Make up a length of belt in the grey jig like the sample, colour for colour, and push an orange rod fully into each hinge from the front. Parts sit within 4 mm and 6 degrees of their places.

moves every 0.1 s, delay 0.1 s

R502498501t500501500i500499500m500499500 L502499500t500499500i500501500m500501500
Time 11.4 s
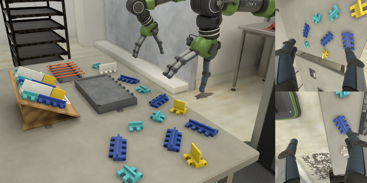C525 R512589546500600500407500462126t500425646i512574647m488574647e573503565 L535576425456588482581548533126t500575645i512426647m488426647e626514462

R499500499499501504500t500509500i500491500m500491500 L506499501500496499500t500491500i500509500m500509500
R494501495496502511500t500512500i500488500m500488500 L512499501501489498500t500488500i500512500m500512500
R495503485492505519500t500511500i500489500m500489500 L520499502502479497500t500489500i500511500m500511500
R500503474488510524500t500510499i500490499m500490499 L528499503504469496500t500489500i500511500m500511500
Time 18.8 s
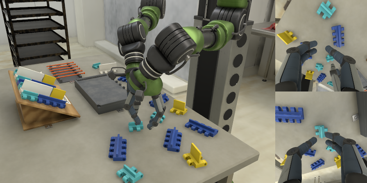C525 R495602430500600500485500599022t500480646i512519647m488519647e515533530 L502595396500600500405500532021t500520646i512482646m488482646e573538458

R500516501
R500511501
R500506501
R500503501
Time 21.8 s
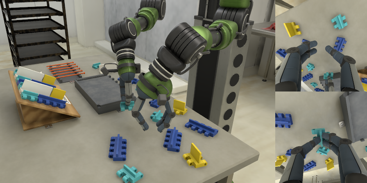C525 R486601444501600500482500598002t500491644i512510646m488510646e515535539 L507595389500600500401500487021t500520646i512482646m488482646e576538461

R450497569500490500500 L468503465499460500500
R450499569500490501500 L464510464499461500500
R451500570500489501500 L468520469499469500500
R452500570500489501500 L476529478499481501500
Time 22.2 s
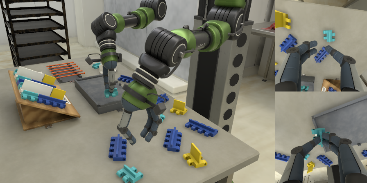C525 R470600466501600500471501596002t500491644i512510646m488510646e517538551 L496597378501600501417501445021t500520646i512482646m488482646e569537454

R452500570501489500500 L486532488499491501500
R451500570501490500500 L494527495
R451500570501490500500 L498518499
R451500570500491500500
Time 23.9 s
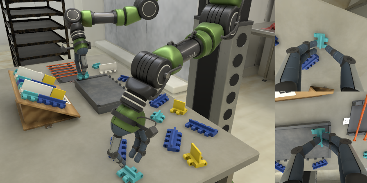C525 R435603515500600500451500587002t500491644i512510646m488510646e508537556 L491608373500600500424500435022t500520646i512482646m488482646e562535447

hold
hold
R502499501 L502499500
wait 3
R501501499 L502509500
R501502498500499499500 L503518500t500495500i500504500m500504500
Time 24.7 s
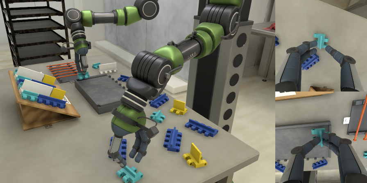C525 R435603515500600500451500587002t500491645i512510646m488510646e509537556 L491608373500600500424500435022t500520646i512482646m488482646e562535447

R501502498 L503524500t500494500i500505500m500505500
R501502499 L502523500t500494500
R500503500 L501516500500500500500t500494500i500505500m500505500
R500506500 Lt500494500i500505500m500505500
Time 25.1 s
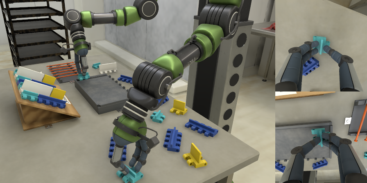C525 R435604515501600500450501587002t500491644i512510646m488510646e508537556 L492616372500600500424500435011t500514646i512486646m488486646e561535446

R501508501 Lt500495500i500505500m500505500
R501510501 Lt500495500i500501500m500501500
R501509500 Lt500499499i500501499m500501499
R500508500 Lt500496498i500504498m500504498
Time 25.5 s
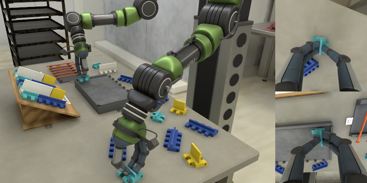C525 R435606515501600500450501587002t500491644i512510646m488510646e507537556 L491616372500600499424499435004t500509646i512488647m488488647e560534445

R501506500 Lt500494496i500507497m500507497
R501504500 Lt500492497
Lt500493497
hold
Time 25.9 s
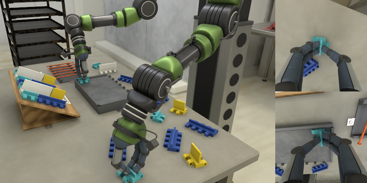C525 R435609515501600500450501587002t500491644i512510646m488510646e507537556 L492616372500600499424500435002t500508644i512490646m488489646e560534445

hold
Rt500504498i500495498m500496498
R501499500t500501499i500498499m500499499 L502501502
R501497500t500499500i500501500m500501500 L502489503
R501495500 L500476507501501499500
R501491501t500498500i500502500m500502500 L495460520500506500500
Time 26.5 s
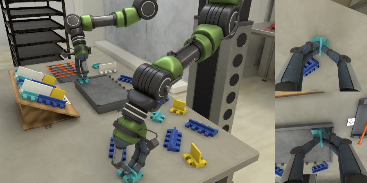C525 R435608515501600500450501587004t500489645i512511646m488511646e507537556 L492615373500600500424500435002t500508644i512490646m488489646e561535445

R502488501t500499500i500501500m500501500 L489453537500512500500
R508483498t500494500i500506500m500506500 L484460556500523500500
R518482494500499500500t500493500i500507500m500507500 L479472569500532500500
R536484486500496500500t500493500 L478486575501539500500
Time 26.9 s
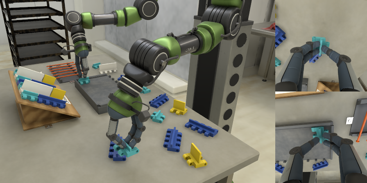C525 R437604514501600500450500587011t500486645i512514646m488514646e508537556 L488602385501600499414500448002t500508644i512490646m488489646e565537452

R554490478500494500500t500496501 L477494576501543500500
R567494472500491500500i500502501 L478498574501545500500
R574497470500490500500 L478500572501546500500
R576498469499488500500 L479500570501546501500
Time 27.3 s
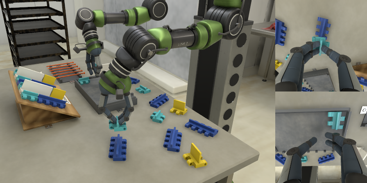C525 R453601507501600501444500583021t500480646i512519646m488518646e519538559 L481600409501600499400501494002t500508644i512490646m488489646e569538459

R577500470499488500500 L478500570501546501500
R576500470499487500500 L477500572501546501500
R576500470499488500500 L476500574501545500500
R576500469499488499500 L476500577501544500500
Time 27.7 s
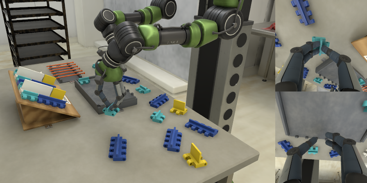C525 R481601495500600501432499573022t500480646i512519647m488519646e531538568 L472600435501600499413501550002t500508644i512490646m488489646e567538460

R577500469499489499500 L476501578502541500500
R577501469499489499500 L478502572502534500500
R575504470499491499500 L481502562502526500500
R566509474499494499500 L487504544501515500500
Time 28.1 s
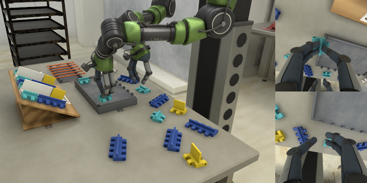C525 R506601485500600500423499564022t500480646i512519647m488519646e530538573 L465600459501600499440501580002t500508644i512490646m488489646e560537462

R554514479500496499500 L493505527
R535515486 L497505512
R519515492 L499504505
R508511496
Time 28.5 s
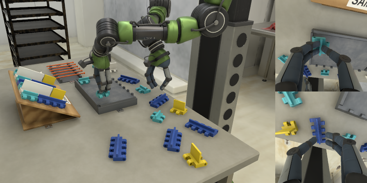C525 R519605480500600501421499561022t500480646i512519647m488519646e527538573 L463602466501600500445501584002t500508644i512490646m488489646e558536462

R503507499 L501501500
L501500500
hold
hold
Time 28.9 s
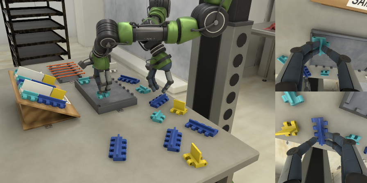C525 R520608479501600501421500561022t500480646i512519647m488519646e527538572 L463602466501600500445500584002t500508644i512490646m488489646e557536462

R501510501 L501502499500504501500
R501519501499501501500t500505500i500495500m500497501 L501505499500507501500
R501526501i500494500m500496501 L501508499500507501500
R501526500t500506500i500494500 L500509500
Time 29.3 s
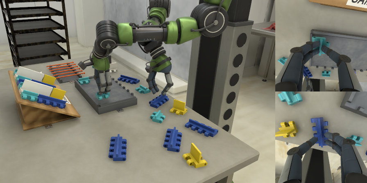C525 R520611479500600500421500562018t500483646i512517647m488518647e527538572 L463603465500600500449500586002t500508644i512490646m488489646e557536462

R501518500t500506500i500494500m500494500 L501510500
Rt500505500i500494500m500494500 L500509500
Rt500505500i500494500m500494500 L501509500
Rt500501500i500499500m500497500 L500508500
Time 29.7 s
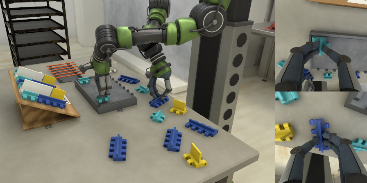C525 R520616479500600499422500562006t500489646i512512647m488512647e526538571 L463607465500600500451500587002t500508644i512490646m488489646e556536462

Rt500503498i500496498m500497498 L501506500
Rt500506497i500495497m500495497 L501504500
R501504501m500495498
hold
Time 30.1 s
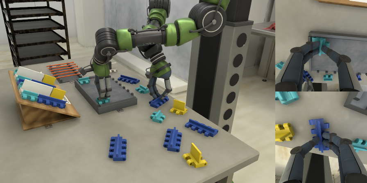C525 R520616479500600499422500562005t500489645i512512647m488509646e526538571 L463609465500600500451500587002t500508644i512490646m488489646e555536462

hold
R500492502 Lt500497499i500503499m500503499
R497480503 L500499500t500501500i500501500m500501500
R487464507500501500500m500497499 L500498500t500502500i500498500m500498500
R475455513500502500500t500505498i500496499m500496498 L501496500499500500500t500500499i500499500m500499500
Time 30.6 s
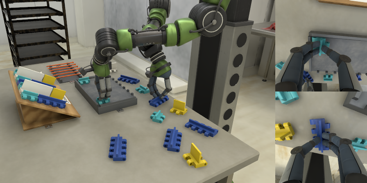C525 R520614479500600500422500562003t500490645i512510646m488510646e526538572 L463609465500600500451500587003t500509645i512489646m488489646e556536462

R459460521500505500500t500506498i500495499m500495498 L501492501t500501500i500498500m500498500
R447470527500507500500t500507497i500494498 L502487501t500500499m500499500
R438483531501509500500 L507483499500499500500t500509501i500493500m500493500
R434492533501510500500 L514482495500496500500i500494500m500494500
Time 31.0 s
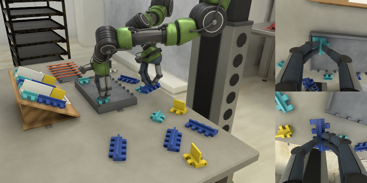C525 R509602485500600499424501565002t500490645i512510646m488509646e530537575 L463607465500600499451500587006t500510644i512487646m488487646e556536462

R433497533501511501500 L531485489500490500500t500508501
R433499533501511501500 L547490484500484500500
R433500533501511501500 L560494480500479500500
R435501533501510501500 L567497477500475500500
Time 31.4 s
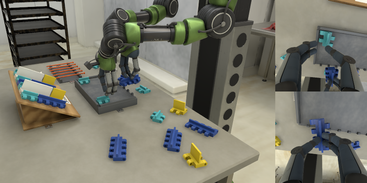C525 R487600495501600499433501574002t500491645i512510646m488509646e534537572 L471602462500600499443500582021t500519645i512482646m488482646e566538463

R441501530501508501500 L569499477500473500500
R450502525501506501500 L570500476500472499500
R464504518 L569502477500473499500
R478506511 L566504478500476500500
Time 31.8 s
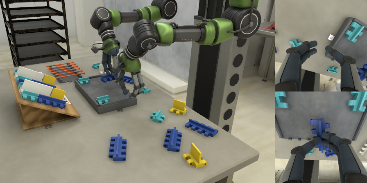C525 R466600506501600500441501580002t500491645i512510646m488509646e528538564 L495601453500600500419500559021t500520645i512482646m488482646e594537471

R490506506 L558509481500483500500
R496504502 L547513485
R499502501 L531514490
L516514495
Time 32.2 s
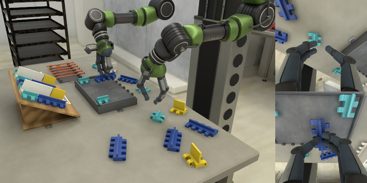C525 R461602508500600500441500581002t500491645i512510646m488509646e527538563 L512604448500600501410499544021t500520645i512481646m488481646e604534478

L506510498
L502507500
hold
hold
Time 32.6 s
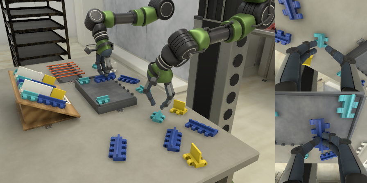C525 R461602508500600500441500581002t500491645i512510646m488509646e527538563 L516607446500600500410500543021t500520645i512481646m488481646e605533481

hold
Rm500494498 L501500500500499500500
hold
hold
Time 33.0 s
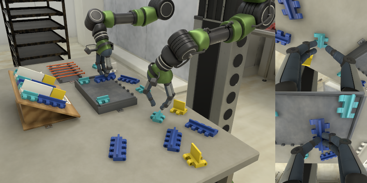C525 R461602508500600500441500581002t500491645i512510646m488509646e527538563 L516608446500600500410500543021t500520645i512481646m488481646e605533481

hold
L501508499
L501517498499500500500t500496500i500503500m500503500
L501524498t500495500i500504500m500504500
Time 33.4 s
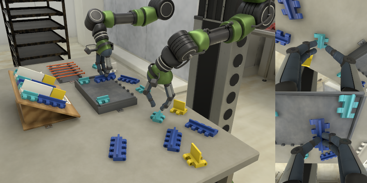C525 R461602508500600500441500581002t500491645i512510646m488509646e527538563 L516609446500600500410500543021t500520645i512482646m488482646e605533481

L500524499i500504500
L500517500t500495500i500504500m500504500
Lt500495500i500504500m500504500
Lt500495500i500504500m500504500
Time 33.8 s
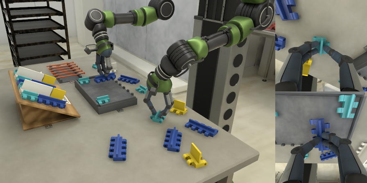C525 R461602508500600500441500581002t500491645i512510646m488509646e527538563 L516616445500600500409500543009t500513645i512487646m488487646e603534479

Lt500496500i500504500m500504500
Lt500496500i500504500m500504500
Lt500501500i500499500m500502500
Lt500498499i500502499
Lt500495497i500504498m500504498
Lt500492497i500506498m500505498
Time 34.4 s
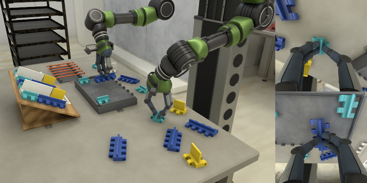C525 R461602508500600500441500581002t500491645i512510646m488509646e527538563 L516616445500600499409500543002t500509645i512490646m488490646e603534479

hold
R501499500500501500500
R501499500500503500500 Lm500505498
R501499499500506501500
R501499499500507501500
R501499499500507501500
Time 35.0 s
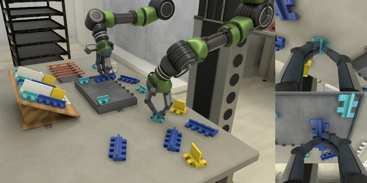C525 R461602508500600500444500583002t500491645i512510646m488509646e527538563 L516616445500600499409500543002t500509645i512490646m488490646e603534479

R501498499500505501500
hold
hold
R501500500500501500500
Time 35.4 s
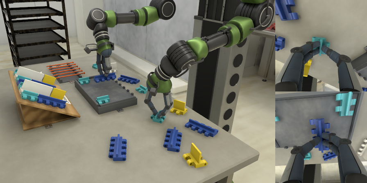C525 R461602508499600501449499586002t500491645i512510646m488509646e528538564 L516616445500600499409500543002t500509645i512490646m488490646e603534479

hold
hold
hold
R501502501501500500500
R501506501
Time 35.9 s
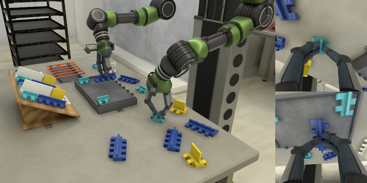C525 R461602508499600501450499586002t500491645i512510646m488509646e528538564 L516616445500600499409500543002t500509645i512490646m488490646e603534479

R501509501
R501510501
R501509501
R501509501
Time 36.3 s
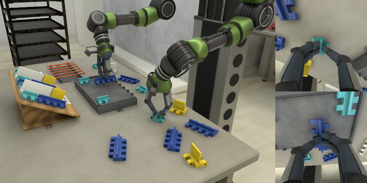C525 R462605508499600501450498586002t500491645i512510646m488509646e528538564 L516616445500600499409500543002t500509645i512490646m488490646e603534479

R501509500
R501508500
R501506500
R500504500
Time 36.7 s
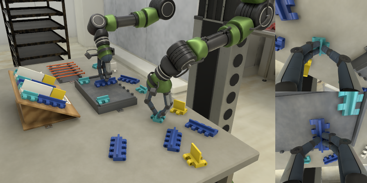C525 R462608508499600502450498586002t500491645i512510646m488509646e528538563 L516616445500600499409500543002t500509645i512490646m488490646e603534479

hold
hold
R501500501
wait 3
Rt500505499i500496499m500495498 L501488501
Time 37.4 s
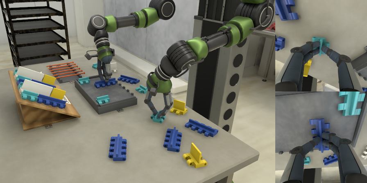C525 R462609508499600501450498586002t500491645i512510646m488509646e528538563 L516616445500600499409500543002t500509645i512490646m488490646e603534479

R501499500t500502499i500499499m500498499 L497474503
R501498500t500499500i500501500m500501500 L482459510500502500500
R501496500 L466453518500505500500
R500492500t500499500i500501500m500501500 L448461527500509500500
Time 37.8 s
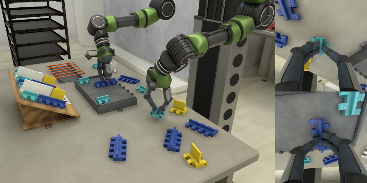C525 R462609508499600501450498586003t500490645i512511646m488510646e528538563 L514610446500600499410500543002t500509645i512490646m488490646e604534479

R501488501500501499500 L436474534500513500500
R504484505500505499500t500495500i500505500m500505500 L429487538501516500500
R509482511500511499500t500491500i500508500m500508500 L426494540501518500500
R517485519500522500500 L427498543501519500500
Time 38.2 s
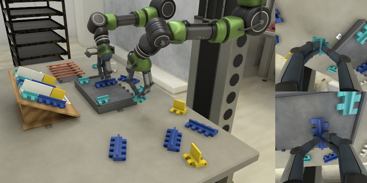C525 R462605508500600502451498587007t500488645i512512646m488512646e529538564 L495600456500600499416501554002t500509645i512490646m488490646e593537469

R524489527500533500500m500505500 L428499545501520500500
R528494531500540500500 L431499548501520501500
R529497532499543501500 L433498551501520501500
R528499531499544501500 L437498556501519501500
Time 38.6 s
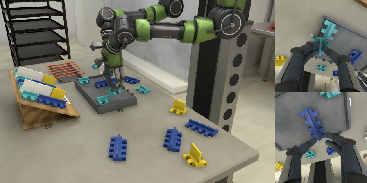C525 R468601515501600502480498598022t500480645i512519646m488519646e542536570 L471600470501600499430501571002t500509645i512490646m488490646e569538465

R528500531499544501500 L442499559501517501500
R528501531499544501500 L451500557501514501500
R529503532499543501500 L461501550500511501500
R530507533500535501500 L475503535500507500500
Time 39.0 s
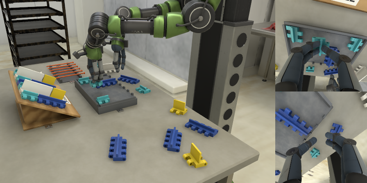C525 R477601526501600500530499595022t500480645i512519646m488519646e560530577 L452600489501600500446501584002t500509645i512490646m488490646e546533468

R529512531500526501500 L486505521
R521515522500515501500 L495505509
R513514512 L499504503
R505510504 L500502500501500501500
